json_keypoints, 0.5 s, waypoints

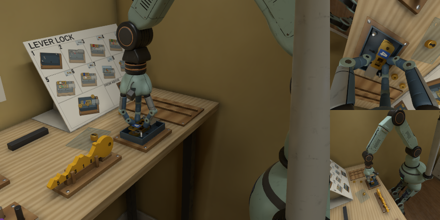R 432 104 50, 0 3 -100, 97 23 1, 22, tips 0 -33 146, 10 7 147, -10 7 147. Base. Camera -184 575 442, 66 -63 -42, -69 -72 0
{"arm": {"points": [431.5, 100.9, 170.1, 411.1, 99.6, 49.9, 452.5, 109.3, 50.3], "thumb": [0.0, -33.1, 146.4], "index": [10.2, 7.0, 146.5], "middle": [-10.2, 6.8, 146.6]}, "base": [0.0, 0.0, 0.000]}

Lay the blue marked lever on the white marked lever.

{"arm": {"points": [431.6, 100.7, 162.1, 418.1, 101.3, 42.0, 445.5, 107.6, 42.3], "thumb": [0.0, -27.8, 144.9], "index": [9.4, 4.0, 145.5], "middle": [-9.1, 3.0, 145.0]}, "base": [0.1, 0.0, 0.000]}
